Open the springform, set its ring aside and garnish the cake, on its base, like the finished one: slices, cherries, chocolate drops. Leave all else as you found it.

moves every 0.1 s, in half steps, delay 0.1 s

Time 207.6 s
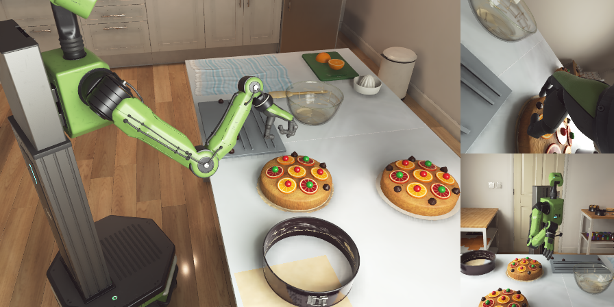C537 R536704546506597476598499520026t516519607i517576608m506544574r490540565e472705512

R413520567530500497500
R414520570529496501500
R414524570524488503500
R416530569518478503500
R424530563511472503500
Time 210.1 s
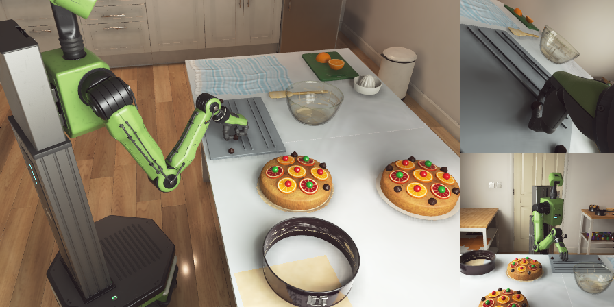C537 R503723573506600503589493545010t517527606i518560607m506544569r490540561e441725520

Rr500501498
hold
R500498500
R500482500501500498500
R500460500501500496500
R502428494502502494500t500503499i501495498m500501499
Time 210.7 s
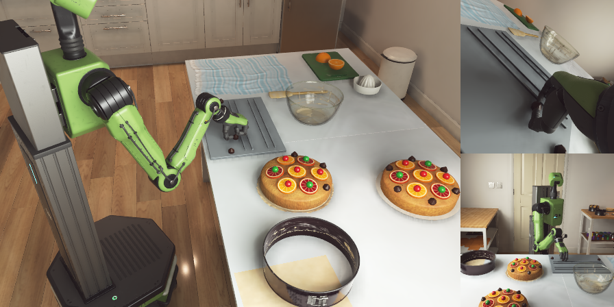C537 R503721573507600503589492545010t517527606i518560608m506544567r490541559e443724521

R507408483500506492500
R521412458499516491500
R532434435497526491500
R542462417497534491500
R547486408495536488500
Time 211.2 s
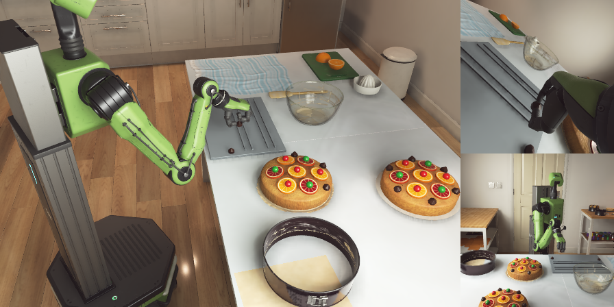C537 R508701563515599501594486532009t518528607i518560608m506545566r490541559e458717517

R551498403492534485500
R552500399491532483500
R552502399489528480500
R552502399488524478500
R548508404484514476500
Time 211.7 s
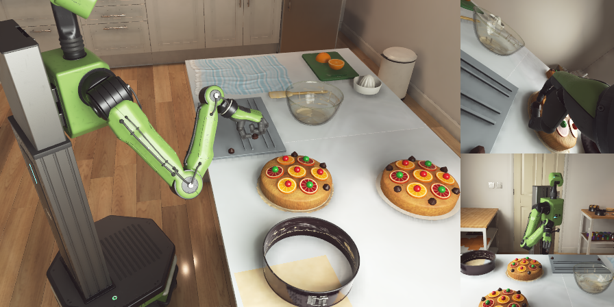C537 R522701537528595488596473506009t518528607i518560608m506545566r490541559e463708486

R542518417481504480500
R528538444481492488500
R515554471485484495500
R505554491490482499500
R501542498495488503500
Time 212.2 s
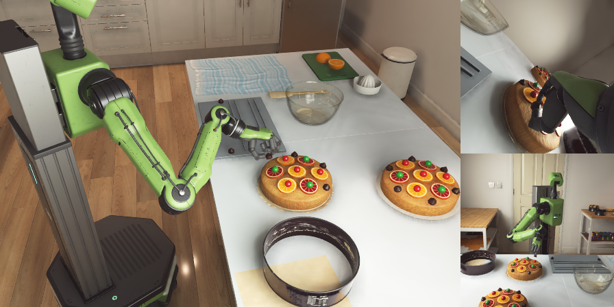C537 R530709521540589476592463514009t518528607i518560608m506545566r490541559e458697464

R498522501498494501500
R499508502
R499502502500500500500
hold
hold
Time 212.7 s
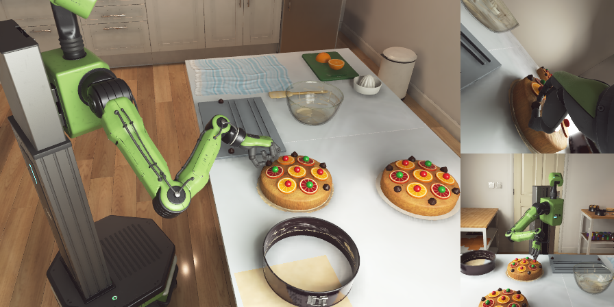C537 R530713521540589477591464519009t518528607i518560608m506545566r490541559e456698463

hold
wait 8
Rt499501498
hold
hold
hold
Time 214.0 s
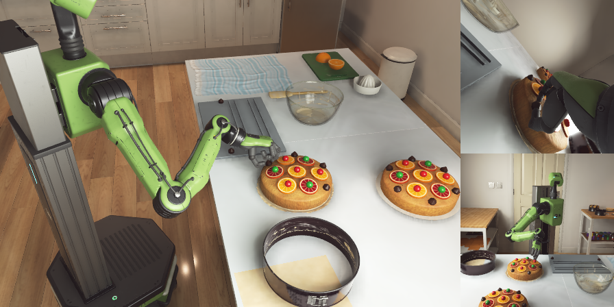C537 R530713521540589477591464519010t517528607i518560608m506545566r490541559e456698463

hold
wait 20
R500500500t500501499i501496498
Rt500501500i500499500
R500496500t500499500i500501500
R500492500t500497500i500503500
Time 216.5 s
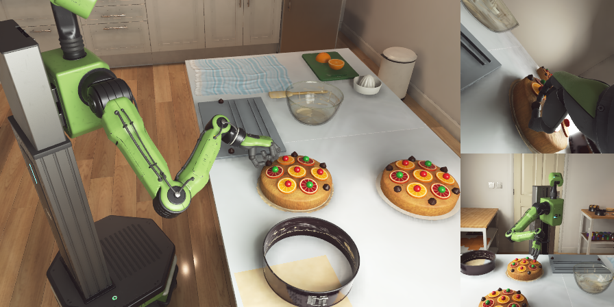C537 R530713521540589477591464518010t517528607i518560608m506545566r490541559e456698463

R500480500501504498500t499496500i499504500
R500464500503508497500t499492501i498512500m500499503r500499502
R500446500506514495500t499492500i498514499m500499505r500499505
R500434500508518494500m500500506r500499505
R500442500509518497500t500498499m500500505r500500504
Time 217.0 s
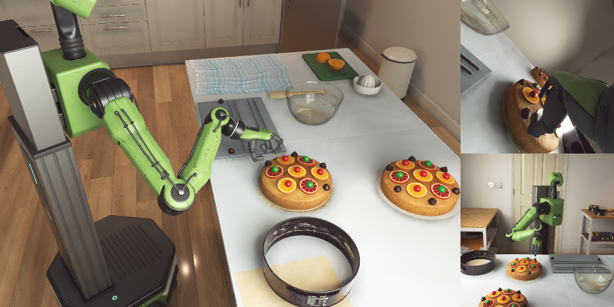C537 R530703521540588476591460509027t516518607i516575607m506544571r490540563e461697467

R500458500507514498500i500501500
R500478500r500500502
Rm500500501
hold
hold
B496500499
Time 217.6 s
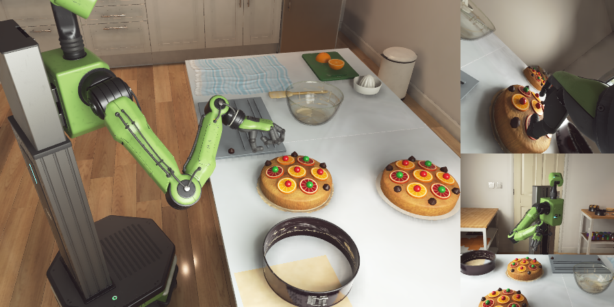C537 R530697521540589477591460502027t516518606i516576607m506544574r490540566e464697470

B483500495
B467500491
B454500488
B450501487
B455501487
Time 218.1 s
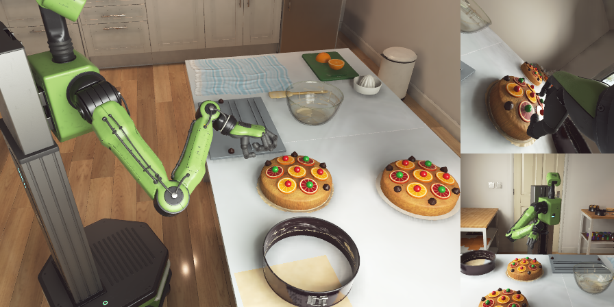C537 R518697508539589476591460499027t516518606i516576607m506544574r490540566e448697457

B467500491
B484500498
hold
hold
R502502500
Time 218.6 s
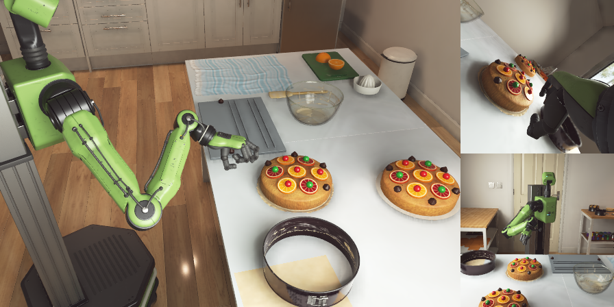C537 R509697498539589475591459498027t516518606i516576607m506544574r490540566e440697450

hold
hold
hold
hold
hold
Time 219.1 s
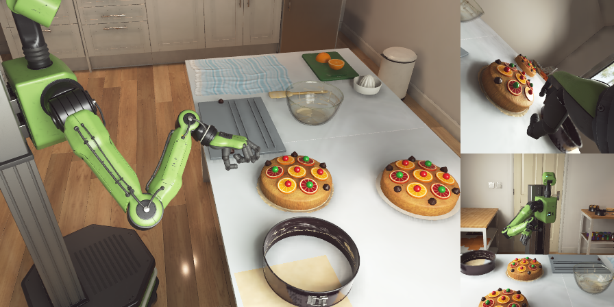C537 R509697498539589475591460497027t516518606i516576607m506544574r490540566e440697450

R498500508505502503500t500498500i500501500
R499502522511504507500
R497502545516504512500
R493504562520502519500
R489504584521496524500
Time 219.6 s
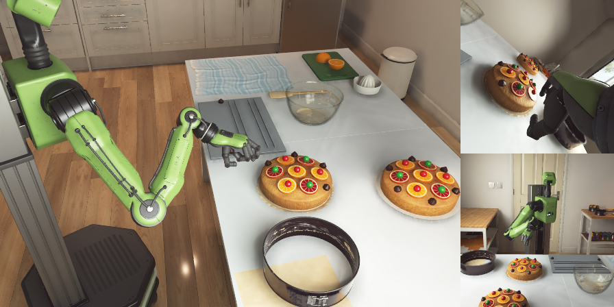C537 R508698504532593482594466492029t516516607i516577607m506544574r490540566e442704463

R488506598520490526500
R488508604517482523500
R488508606513478522500
R486508606509474521500
R485508608508472518500
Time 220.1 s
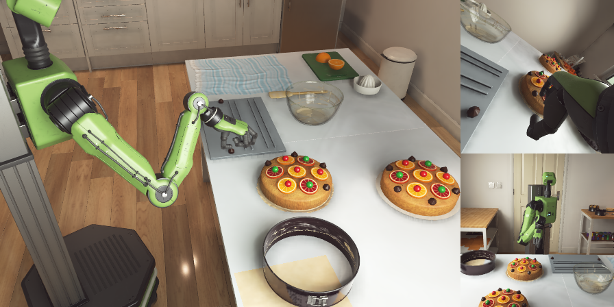C537 R504700530513599499599488501029t516516607i516577607m506544574r490540566e445710495

R485510608507468514500
R485510608505468512500
R485510608505466512500
R485508610504466509500
R485508610502466507500
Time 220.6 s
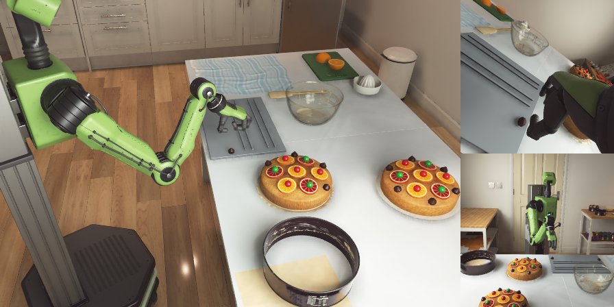C537 R500703558499600505596500529029t516516607i516577607m506544574r490540566e441709519

R485508608503466505500
R483510607503464503500
R483510609502464500500
R483508609500464500500
R483508609500466498500
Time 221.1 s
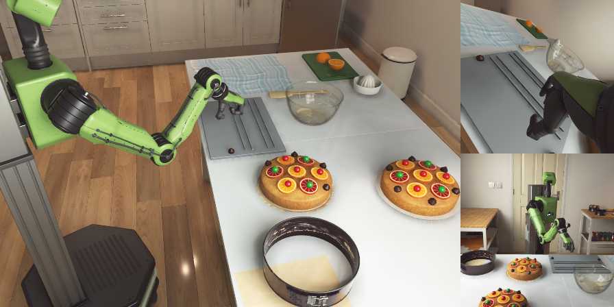C537 R496705586494600505581502558029t516516607i516577607m506544574r490540566e437703537

R483510607501466496500
R481510607499466496500
R481510607500466494500
R483512607500468494500
R483520607500472494500
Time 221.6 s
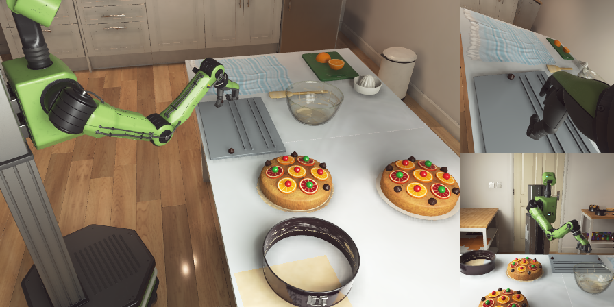C537 R492708614496600502560501580029t516516607i516577607m506544574r490540566e434692551

R484524603499478496500
R485528593501484496500
R488526580501490496500
R492522556500494498500
R496514534
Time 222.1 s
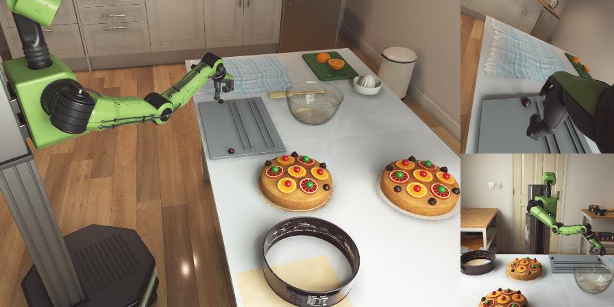C537 R488714638499600500545501589029t516516607i516577607m506544574r490540566e435677560

R500510515
hold
R502504499
hold
hold
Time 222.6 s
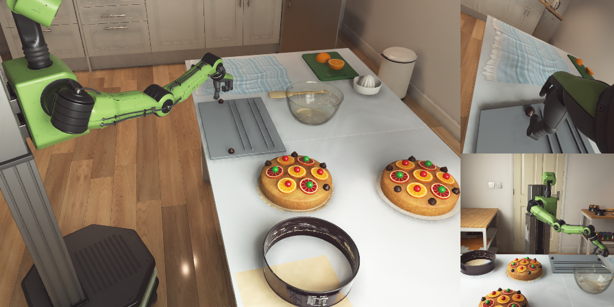C537 R488716641500600500545500589029t516516607i516577607m506544574r490540566e435675561

hold
R499514498t501508499i501492500
R497530497500498500500t501512500i501488501
R499536498t501511500i501488501
R500528498t500507500i500495500
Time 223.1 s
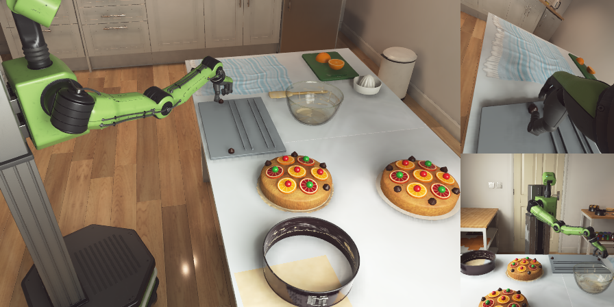C537 R488720641500600500545500589014t517526607i517567608m506544574r490540566e435677560

R500518498t500504500i500495500
R498510500t500503500
R500504500500500500500t500495499i501497499
Rt500497499i501495498m500500497r500500497
Rt500498499i501496498
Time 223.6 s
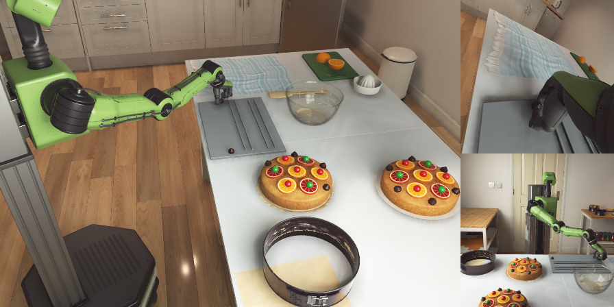C537 R488723640500600500545500589011t517527606i518562607m506543573r490540565e435678560

Rt500502500m500500497r500500497
Ri500497500m500500497r500500497
Rm500500497r500500497
Ri500496499m500500497
Rm500500497r500501498
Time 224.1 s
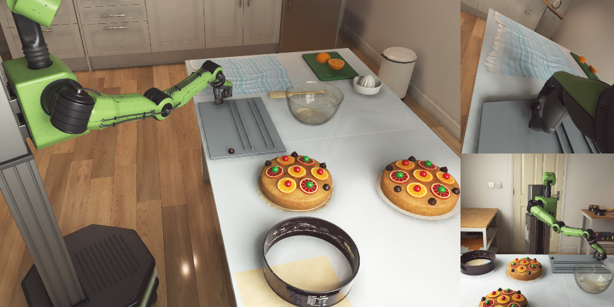C537 R488723640500600500545500589009t517528607i518560608m506544568r490540560e435678560

R500498500m500501498
R500482500
R500462500
R501432496501504502500
R505412487501506504500
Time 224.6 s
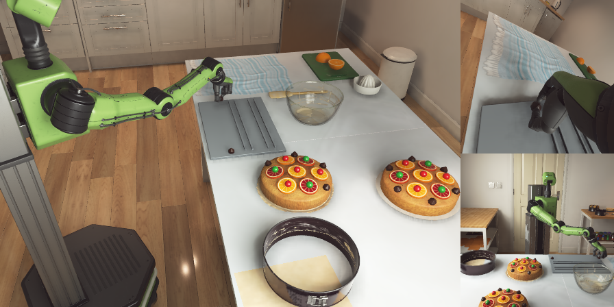C537 R488716640499600500546500589010t517528607i518560608m506544566r490541559e435677561

R516412463498514508500
R525430440497524512500
R532460423498530516500
R533484420496532516500
R533496418496534516500
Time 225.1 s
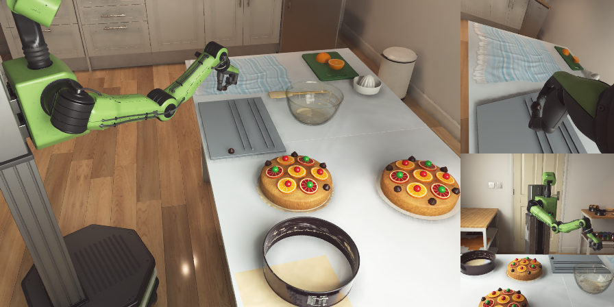C537 R494701625489599500563507578010t517528607i518560608m506544566r490541559e439679556

R535500418494534515500
R536502416495534513500
R535502418495534513500
R535500418495534511500
R535498418495534511500
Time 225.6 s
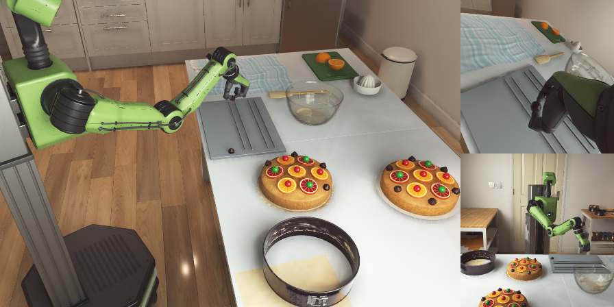C537 R502700604477597502582518554010t517528607i518560608m506544566r490541559e445685547

R533500418493534511500
R533500420494534509500
R533500420496536507500
R533500420494536507500
R533500418494536507500
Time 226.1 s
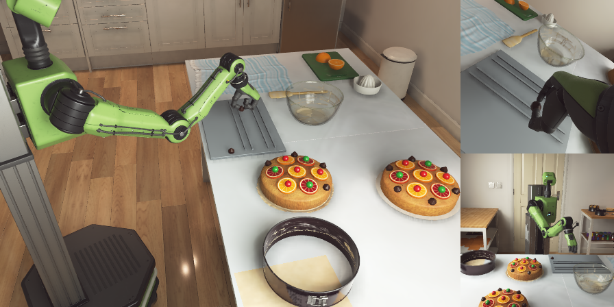C537 R510701583471595506593527525010t517528607i518560608m506544566r490541559e452687536

R533500420494534507500
R531502419495536505500
R531500419495536505500
R531500419495536503500
R530498421495536503500
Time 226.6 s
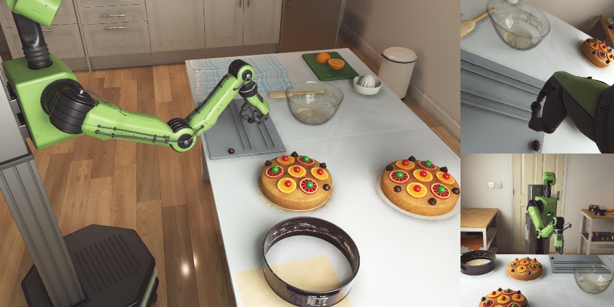C537 R518701563470594512595531493010t517528607i518560608m506544566r490541559e458688525

R529500419496536499500
R529500419497534495500
R529500417498534493500
R529500417498536493500
R527500416498536493500
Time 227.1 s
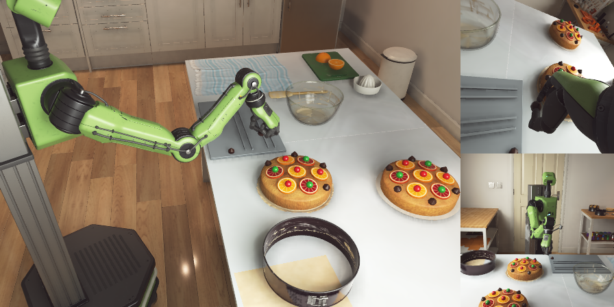C537 R526700542478596519589528463010t517528607i518560608m506544566r490541559e461689512

R527502416498536493500
R529500419497536495500
R528500420499536498500
R528500422498536501500
R527500424499536504500
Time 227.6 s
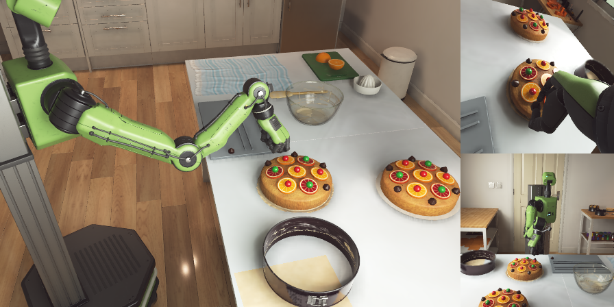C537 R534701522487597523573525436010t517528607i518560608m506544566r490541559e464687500

R524498428500536506500
R523500432500536506500
R523500434502534507500
R523502432503534505500
R524500430502536500500
